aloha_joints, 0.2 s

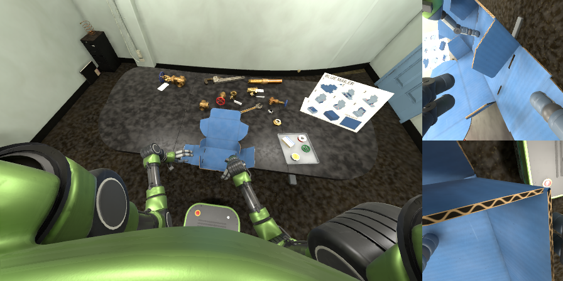R joints -28 -14 104 -20 -55 -129, 406 -54 769, 2 20 -98, -98 21 2, 110, tips 0 -65 146, 12 63 147, -12 63 147. L joints 25 -9 100 25 -93 -94, 426 195 830, 31 -85 -43, -15 40 -90, 76, tips 0 47 146, 12 -46 147, -12 -46 147. Torso joints 655. Base. Camera 94 9 1645, 50 6 -86, 13 -99 0
[0.438, -0.164, 1.752, 0.428, -1.624, -1.641, 0.60, 0.000, 0.047, 0.146, 0.012, -0.046, 0.147, -0.012, -0.046, 0.147, -0.493, -0.246, 1.823, -0.357, -0.960, -2.250, 0.87, 0.000, -0.065, 0.146, 0.012, 0.063, 0.147, -0.012, 0.063, 0.147, 0.655, 0.000, 0.000, 0.000]

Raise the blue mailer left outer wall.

[0.604, -0.077, 1.613, 0.424, -1.648, -1.813, 0.60, 0.000, 0.048, 0.146, 0.012, -0.046, 0.147, -0.012, -0.046, 0.147, -0.469, -0.222, 1.784, -0.296, -0.989, -2.292, 0.76, 0.000, -0.059, 0.147, 0.012, 0.063, 0.147, -0.012, 0.063, 0.147, 0.654, 0.000, 0.000, 0.000]
